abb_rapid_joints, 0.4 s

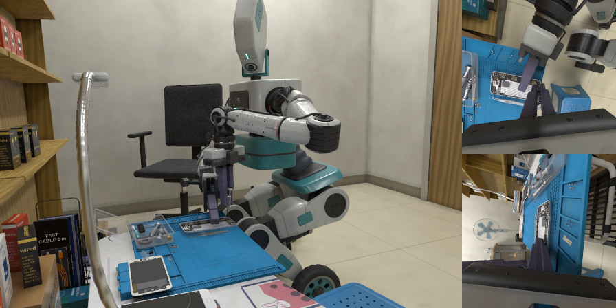R joints 34 -4 -76 82 -141 25 -97, 356 325 18, 18 92 -35, -7 -34 -94, 0. L joints 35 73 -36 135 80 -100 166, 310 305 65, 0 0 -100, -93 -37 0, 9. Torso joints 21. Camera 631 1286 373, -32 -93 -16, -94 33 -3
T_ROB_R: MoveAbsJ [34.3,-3.8,-75.9,82.1,-141.0,24.7,-96.9], vmax, fine, tool0;
T_ROB_R: g_MoveTo 0.0;
T_ROB_L: MoveAbsJ [34.5,72.8,-36.5,135.1,79.6,-99.6,166.3], vmax, fine, tool0;
T_ROB_L: g_MoveTo 9.1;
Set_torso [20.7];

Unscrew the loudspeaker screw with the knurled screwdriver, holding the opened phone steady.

T_ROB_R: MoveAbsJ [34.3,-3.8,-76.0,81.9,-140.9,24.9,-96.9], vmax, fine, tool0;
T_ROB_L: MoveAbsJ [34.8,72.8,-36.3,135.1,79.9,-99.9,166.4], vmax, fine, tool0;
T_ROB_L: g_MoveTo 0.4;
